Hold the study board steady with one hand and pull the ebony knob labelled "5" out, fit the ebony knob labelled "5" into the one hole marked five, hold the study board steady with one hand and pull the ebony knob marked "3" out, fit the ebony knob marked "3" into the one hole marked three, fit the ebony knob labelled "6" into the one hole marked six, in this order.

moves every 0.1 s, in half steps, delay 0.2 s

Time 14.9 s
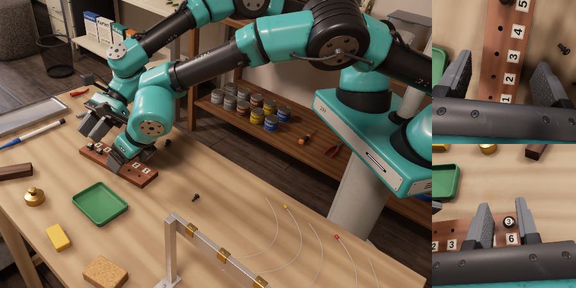C537 R423638428453550427416500554031 L449642416458587528555500584078

hold
L498502500498500500497
R500504500 L498504500
R498510498500500500496 L500510500500500500495
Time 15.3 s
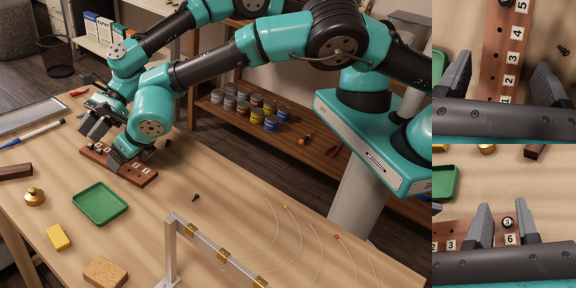C537 R423638428453550427416500554031 L449643417458586528555500584078

R497518496 L500516498
R497522496 L500522498
R500522498 L498520500
R500516498 L500516500
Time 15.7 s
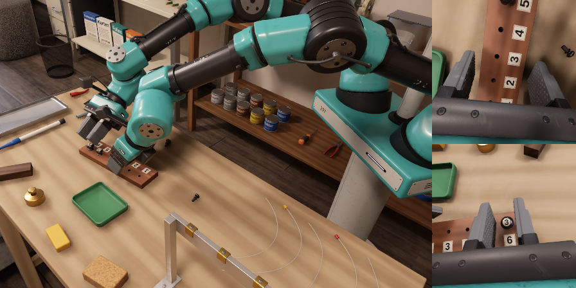C537 R422640428453550427416500554027 L448645416458587527555500584070

R500510500 L500510500
R500506500 L500508500
R500504500 L500504500
hold
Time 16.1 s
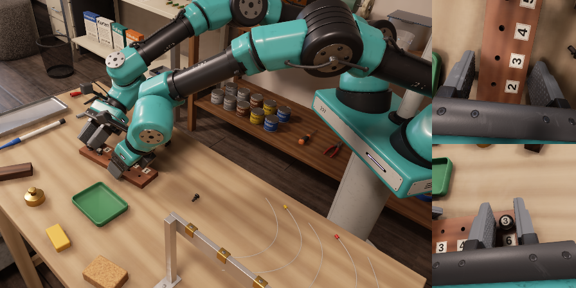C537 R422644428453550427416500554027 L448648417458587527555500584070

hold
R500500500500500500473 L500500500500500500460
L500500500500500500460
L500500500500500500460
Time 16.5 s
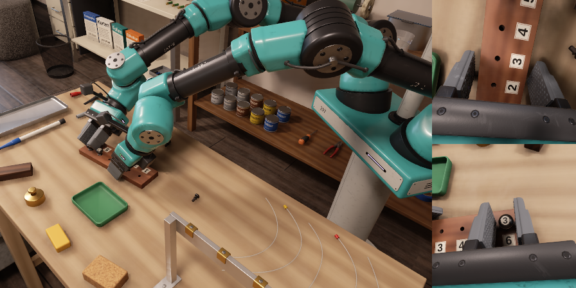C537 R422644427453550427416500554027 L448649417458587527555500584070

L500500500500500500490
L500502500500500500490
R500498500 L502510502500500500490
L507520503
R500496500 L507522505
hold
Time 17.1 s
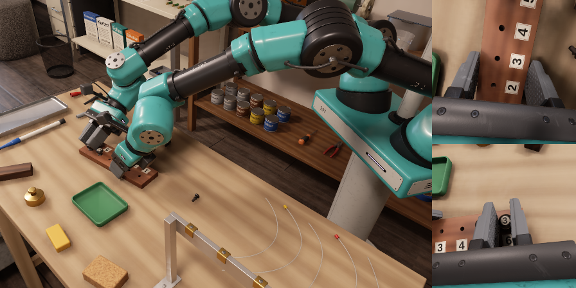C537 R422644427453550427416500554018 L448649417458586527555500584060

R498494500
R498492500
R498490500
hold
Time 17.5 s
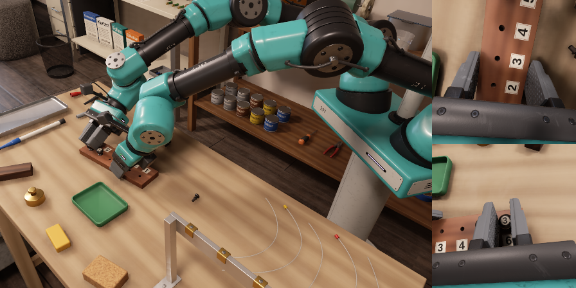C537 R422644427454551427416501554018 L448649417457586527555501584060

R498494500 L505522503
R498496500
R498492500
R498488500 L505520503
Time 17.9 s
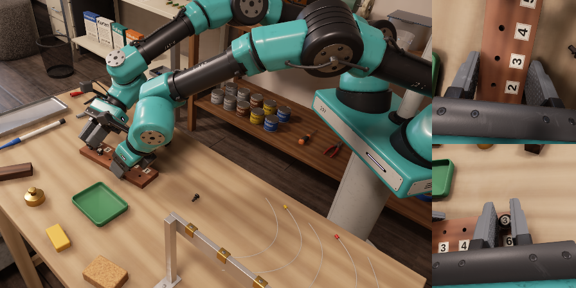C537 R422643427453550427416501554018 L448649417457586527555501584060

R500488500 L502512502
R502488500 L500506500
L500504500
R500498500
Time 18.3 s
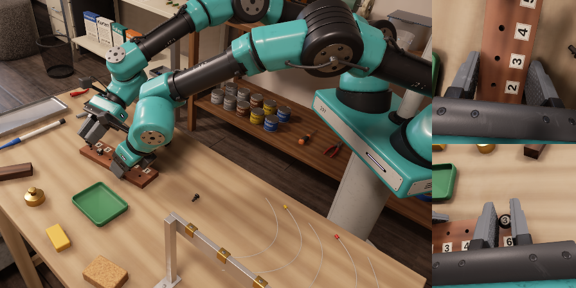C537 R422640427453550427416500554018 L449649417457586527555500584059

hold
hold
L500504500500500498518
hold
hold
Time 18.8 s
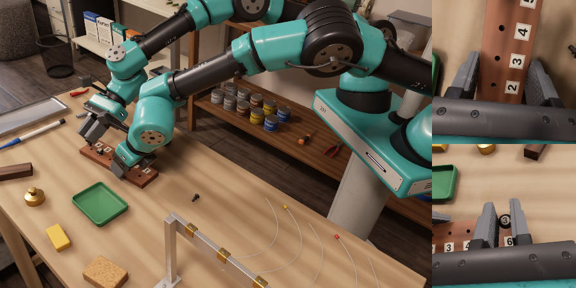C537 R422639427453550427416500554018 L448649417458586527555500584059

hold
R502496500 L500498500
R506486497498500502500 L498492500
R516472489497498505500 L504482497
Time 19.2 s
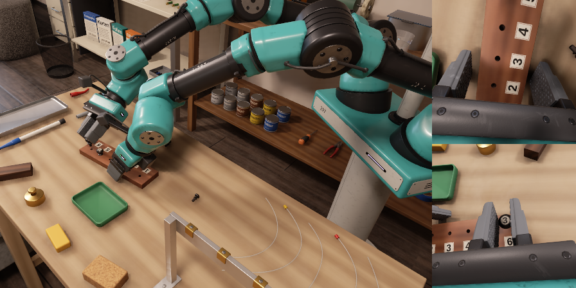C537 R422639427453550427416500554018 L449649417458587527555500584078

R529462481495498505500 L511474494
R544460470495498505500 L526470484500502498500
R558470462495496505500 L544472470502506498500
R562486459 L562478459501506496500
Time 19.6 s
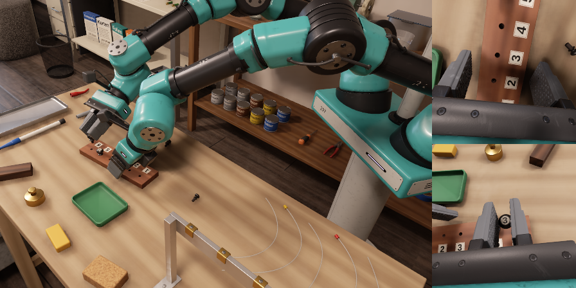C537 R425634425452547426416499554018 L450646416458587527555500584077

R555506464 L575486451501506496500
R542522473500500498500 L582490448501506496500
R528532483 L586492445501506496500
R520534488502502498500 L586492445502504498500
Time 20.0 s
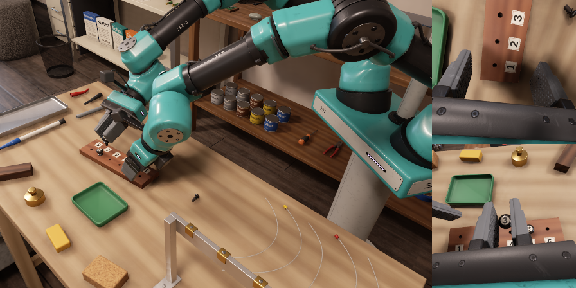C537 R438631417452545424415499553018 L462641408461587529558498581077

R515534491 L586494443502502498500
R511528492502502498500 L586494443502502498500
R504520497 L584494445
R502510498 L586494443502502500500
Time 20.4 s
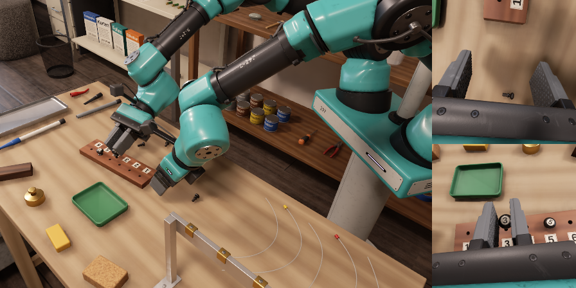C537 R443636414452546425416499554018 L478640397463588531560497580077

L582494446502500500500
R502502500 L582494446500498500500
L582492446500498502500
L582492446500498502500
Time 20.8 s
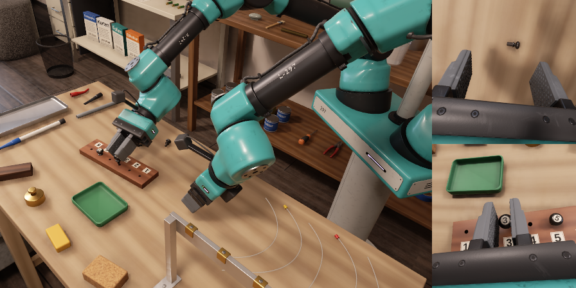C537 R443640414452547426416500554018 L499638384464587533561496579077

L584492443498496502500
L582494444498494502500
L576494447498494502500
L571494452496494501500
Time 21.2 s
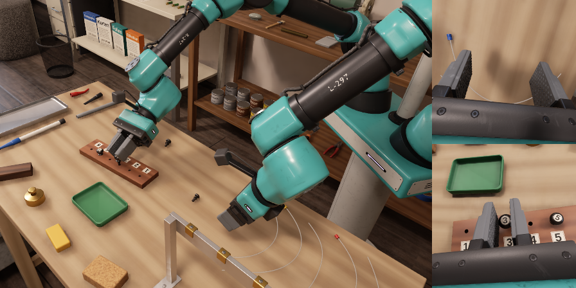C537 R444640414452547426416500554018 L518636372461586531559497581077

L558496462496496501500
L540498473498498500500
L524498484500498500500
L511500492500498500500
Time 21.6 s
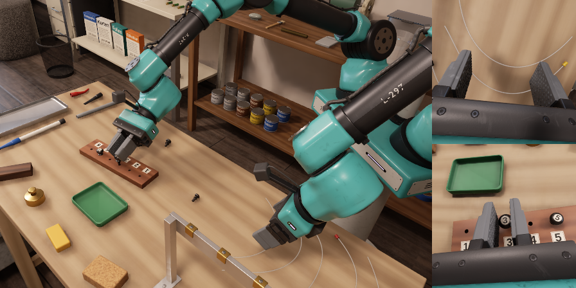C537 R444640414452547426416500554018 L533635361458586528556500583077

L504500497
hold
hold
hold
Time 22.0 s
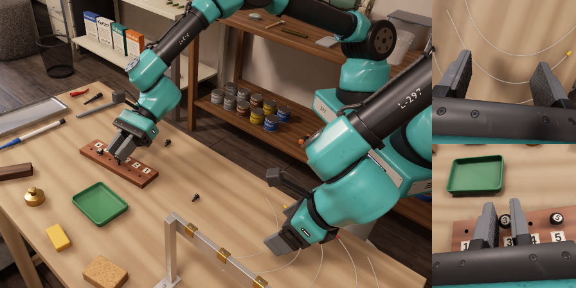C537 R444640414452547426416500554018 L536635359458586527555500584077

hold
R500502500
R500506502
R500508502
R500508500
hold
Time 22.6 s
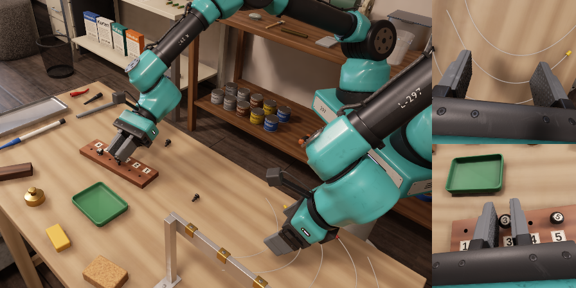C537 R444641414452547426416500554018 L536635359458586527555500584077

R500502500
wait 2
R500504500
R500506500
R500508500
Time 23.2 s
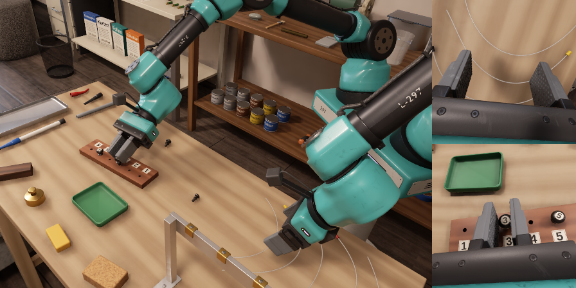C537 R444642414452546426416500554018 L536635359458586527555500584077

R500510500
R500510500
R500512500
R500512500
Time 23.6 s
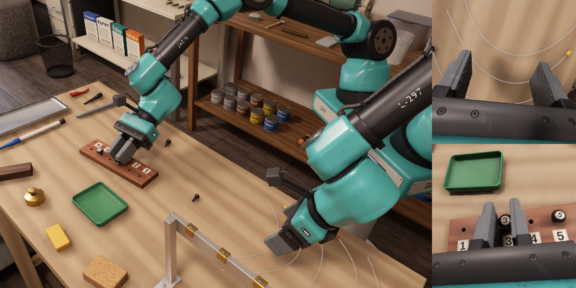C537 R444643414452546426416500554018 L536635359458586527555500584077

R502514500
R502516500
R502518500
hold
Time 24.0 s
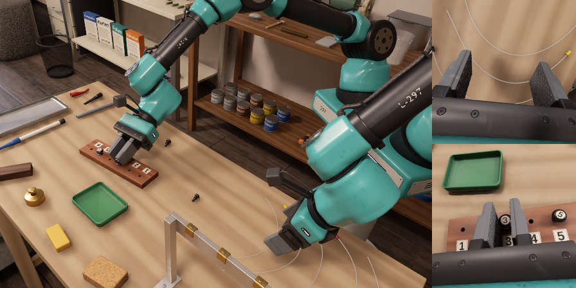C537 R444644414451546426416500554018 L536635359458586527555500584077

R500510500
R500502500
R500496500
hold
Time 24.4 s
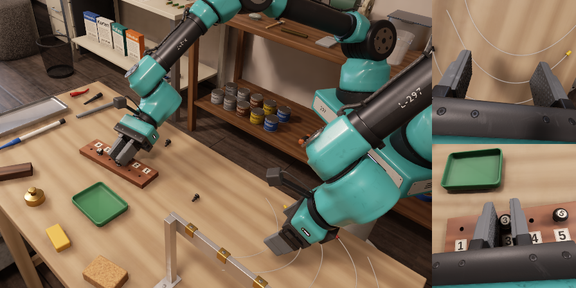C537 R444644414452546426416500554018 L536635359458586527555500584077

hold
hold
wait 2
R498496500
hold
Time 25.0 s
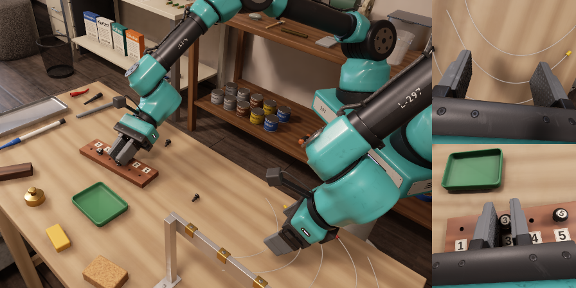C537 R444644414452547426416500554018 L536635359458586527555500584077

R500498500
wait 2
R500502500
R500504500500500500510
R500504500500500500507
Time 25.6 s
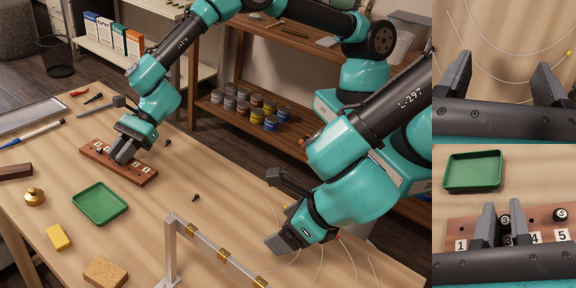C537 R444643414452547426416500554018 L536635359458586527555500584077

hold
hold
hold
R500496500
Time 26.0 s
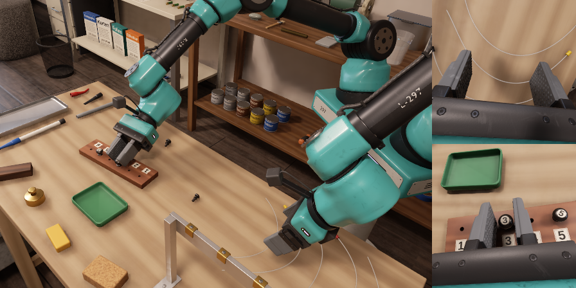C537 R444644414452547426416500554025 L536635359458586527555500584077

R500488500
R504480499503496504500
R508476497505492505500
R513478494508486511500
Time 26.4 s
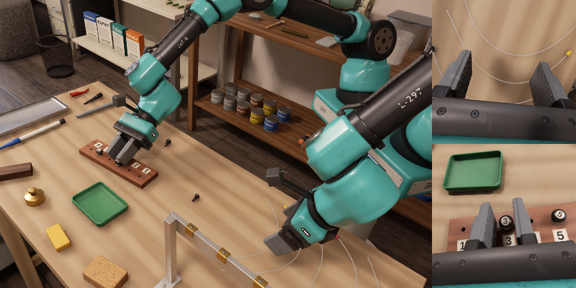C537 R444642414452547426416499554025 L536635359458586527555500584077

R517482493511480514500
R521486492513476518500
R525490490515474520500
R525496490515474520500
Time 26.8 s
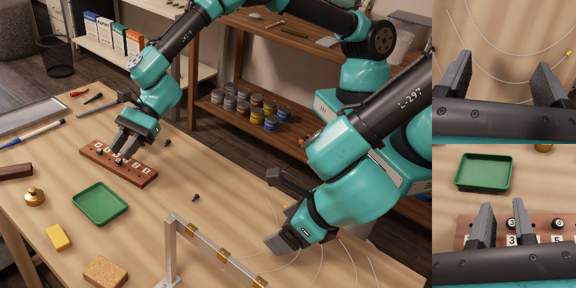C537 R447638413457547423410488543025 L536635359458586527555500584077

R525498490515472518500
R525500490515472518500
R525502490513472518500
R525502490513472518500
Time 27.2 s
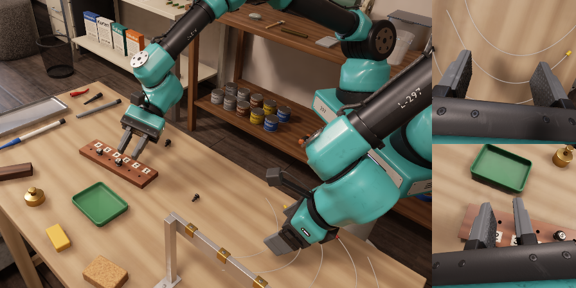C537 R452637410466551421407471521025 L536635359458586527555500584077

R525502490515472520500
R527500489515472518500
R525502492513472518500
R525502492513472518500
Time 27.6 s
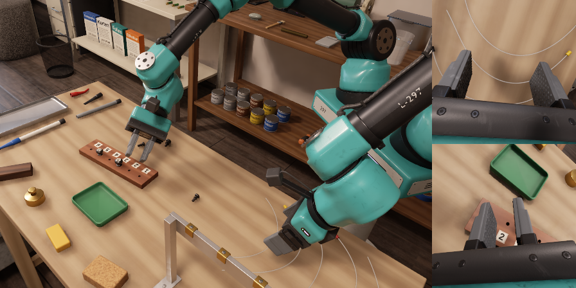C537 R458637408476555420410456497025 L536635359458586527555500584077

R525502490513472518500
R527500489513472518500
R525502492515472518500
R523502492515472518500
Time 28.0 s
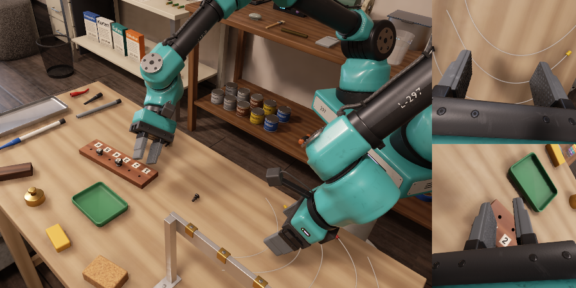C537 R463638406485560422420446474025 L536635359458586527555500584077

R525502492513470516500
R525502492513470516500
R525502492515470518500
R525502492513472516500
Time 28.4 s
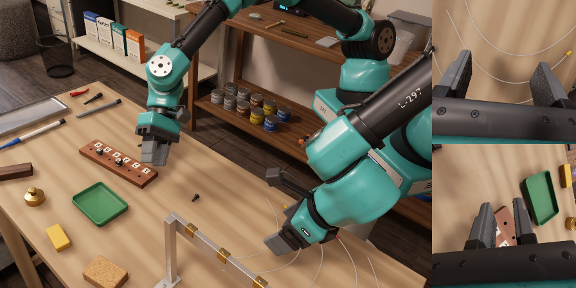C537 R469638405494567426436440452025 L536635359458586527555500584077

R523502492513472516500
R523502492515470516500
R525502492515470516500
R525502492513470516500
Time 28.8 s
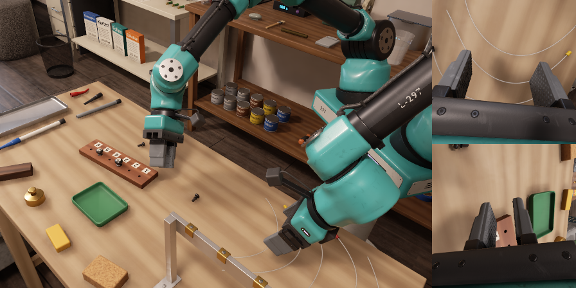C537 R474638403500574432457439433025 L536635359458586527555500584077

R523502494513470516500
R523502494515470516500
R521502492515470516500
R521502492515470516500
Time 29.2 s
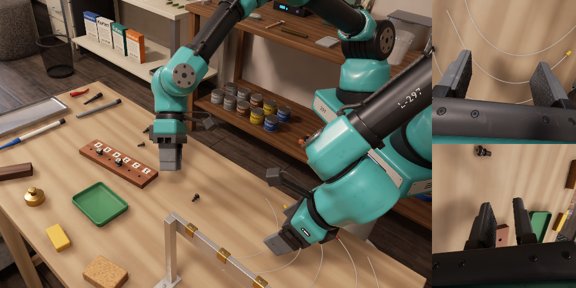C537 R479639401505580440478442421025 L536635359458586527555500584077

R523502494514470514500
R523502494514470514500
R521502494514470514500
R523500492514470514500
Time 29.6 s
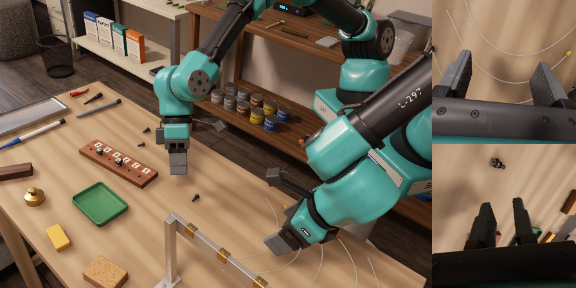C537 R484639400509587452507452413025 L536635359458586527555500584077

R521502494514470514500
R521502492514470514500
R519502495514470514500
R519504495514470514500
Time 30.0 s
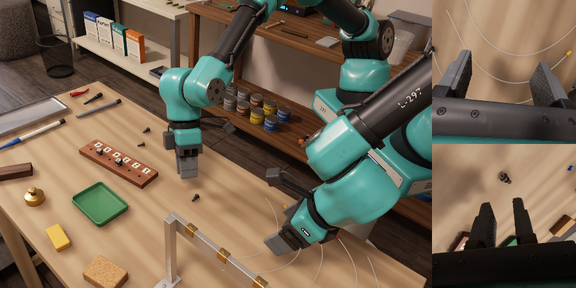C537 R489639399509593464532463413025 L536635359458586527555500584077

R519508495516470513500
R516514497518470511500
R514518498518470511500
R512520498518470511500
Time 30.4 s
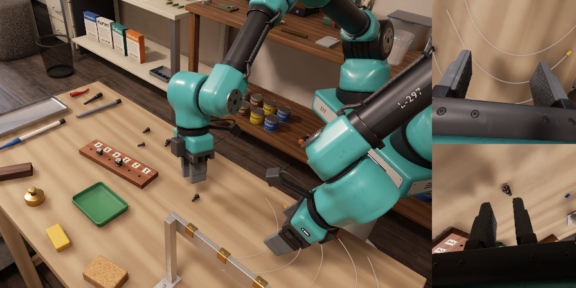C537 R493641398506597477555477419025 L536635359458586527555500584077

R512518498516470511500
R512518496516472510500
R510516498514476510500
R506510499511484506500
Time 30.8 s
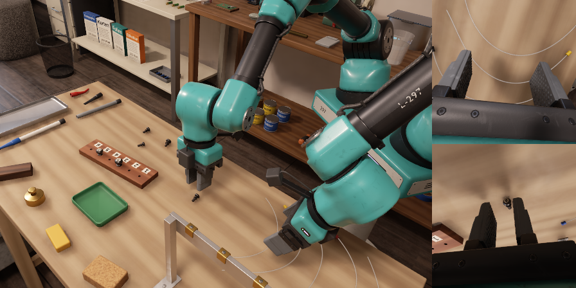C537 R496645397502600490573492432025 L536635359458586527555500584077

R504506499507492503500
R502504500502496502500
hold
hold
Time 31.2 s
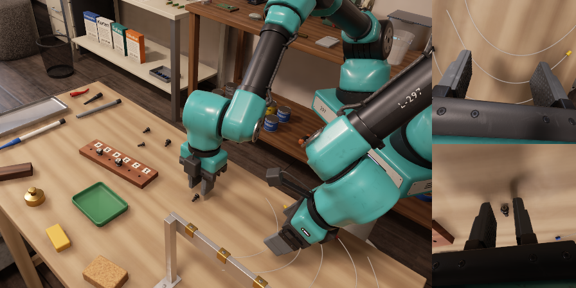C537 R497647397499600497580500440025 L536635359458586527555500584077

hold
hold
R500502500
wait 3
R500504500500500500497
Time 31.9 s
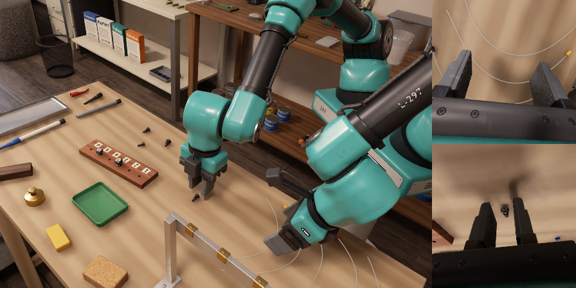C537 R497647397499600497580500440025 L536635359458586527555500584077

R500510500500498500495
R500516502
R500518502500498502500
R498518502
R498516500
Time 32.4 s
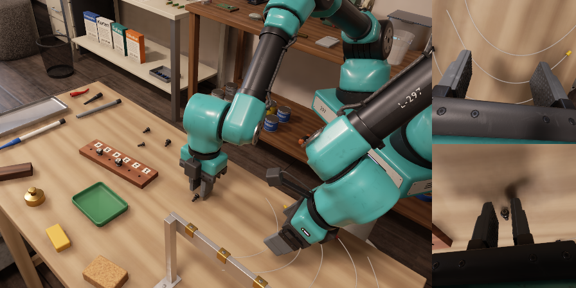C537 R497649397499600497581500441020 L536635359458586527555500584077

R500510500
R500504500
R500502500
R500502500500500500480
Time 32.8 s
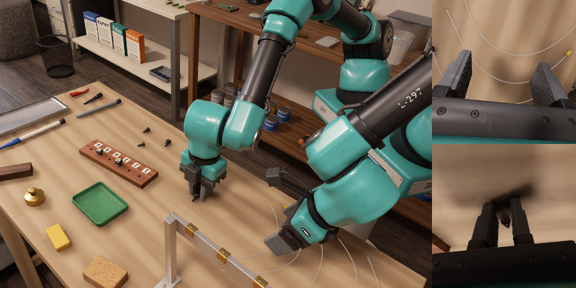C537 R497652397498600498581500441020 L536635359458586527555500584077

hold
hold
hold
R500498500
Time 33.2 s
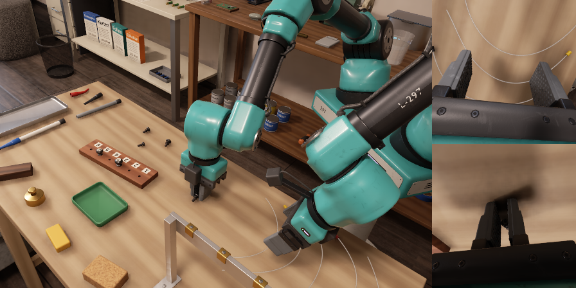C537 R497653397498600498581500441013 L536635359458586527555500584077

R500492500
R500486500
R500476500
R500468500
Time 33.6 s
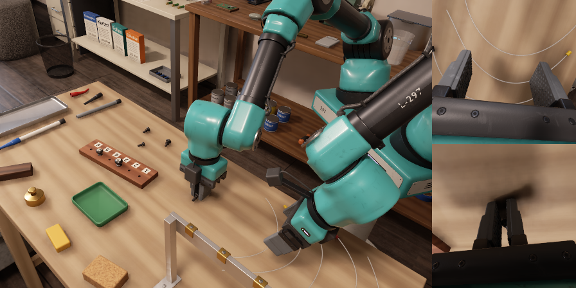C537 R497652397498600498581500441011 L536635359458586527555500584077

R500470500
R500482500
R500490498
hold
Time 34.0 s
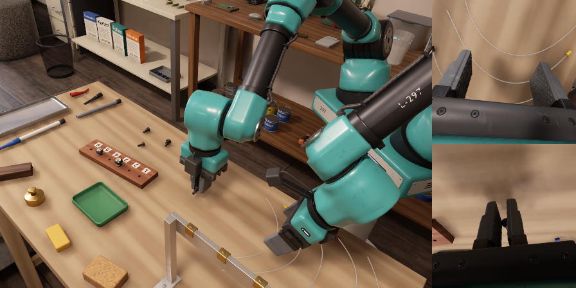C537 R497646397498600497581500441011 L536635359458586527555500584077

R500500500
hold
hold
R498496500498504498500
R496492501495508497500
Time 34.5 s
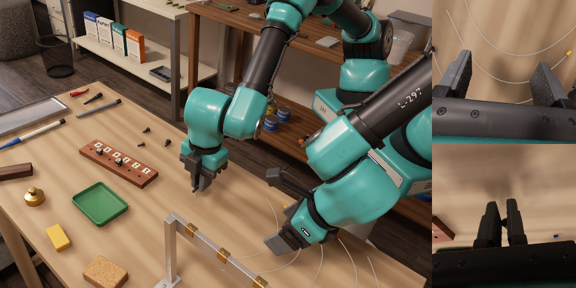C537 R497645397498600498581500441011 L536635359458586527555500584077

R492486503493514495500
R488482504488520492500
R485478507484526490500
R483478507482528489500
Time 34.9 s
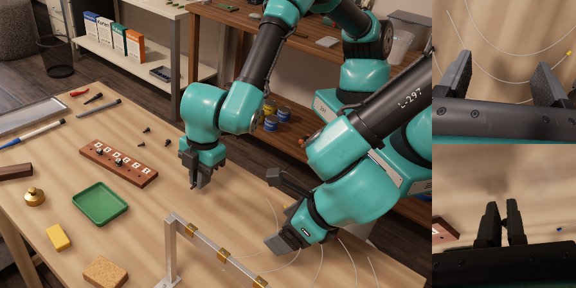C537 R496643398500600495577497437011 L536635359458586527555500584077

R479480508482530487500
R475486508484530487500
R473494511484530487500
R473496511484532487500
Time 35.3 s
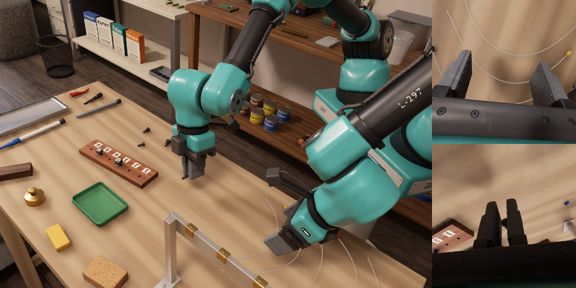C537 R492638399506598480559480422011 L536635359458586527555500584077

R470498513483532485500
R471498511485530484500
R469500511486530486500
R469498511486530486500
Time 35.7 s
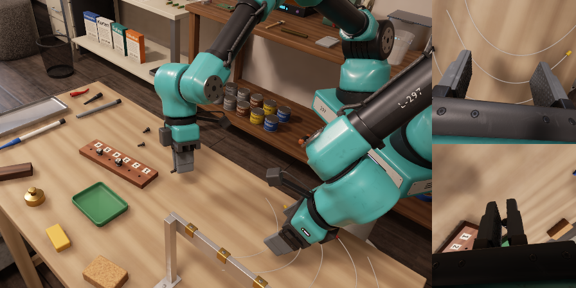C537 R485638402510594466536465414011 L536635359458586527555500584077

R468498514483530485500
R469498511483530485500
R470498513485530484500
R470498513485530484500
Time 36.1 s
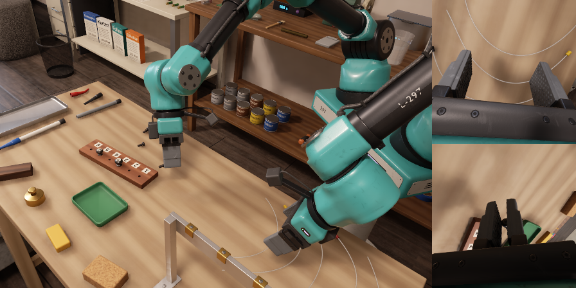C537 R480637404511589455515454413011 L536635359458586527555500584077

R468498514485530484500
R467498512483530485500
R469498511483528485500
R468498514485528484500
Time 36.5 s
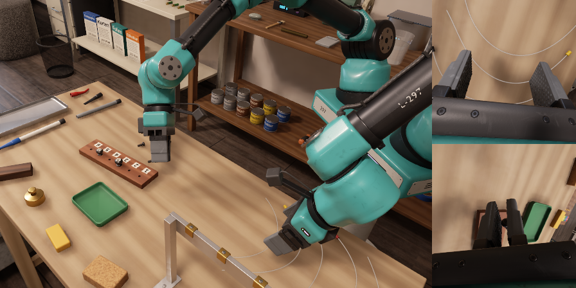C537 R472637407509581442485443419011 L536635359458586527555500584077

R468498514485530484500
R468498514483530483500
R468498514483528483500
R466498514483528483500
